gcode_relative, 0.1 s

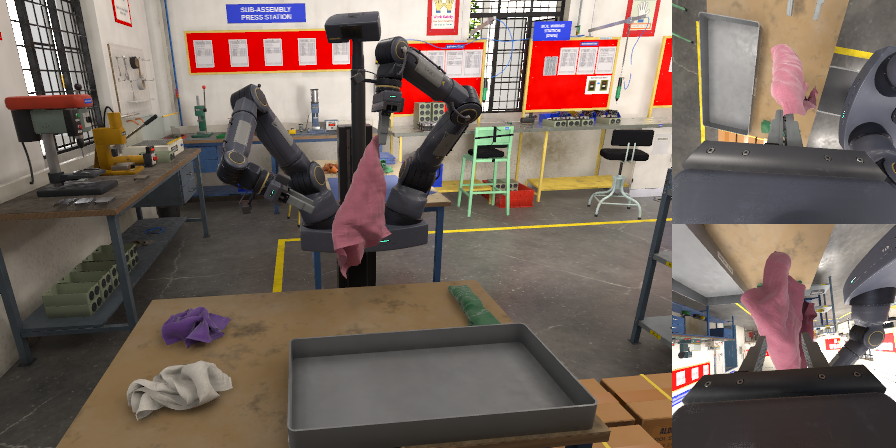R 448 -202 342, -1 87 -50, -100 -1 0, 50. L 434 0 509, 14 -14 -98, -99 -10 -13, 2. Base. Camera 1583 -213 665, -95 7 -32, 8 100 -3

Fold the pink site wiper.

T1 G91 G1 X0.0 Y0.8 Z0.0
T2 G91 G1 X0.0 Y0.0 Z0.0 A0.0 B0.0 C0.0 S0.0
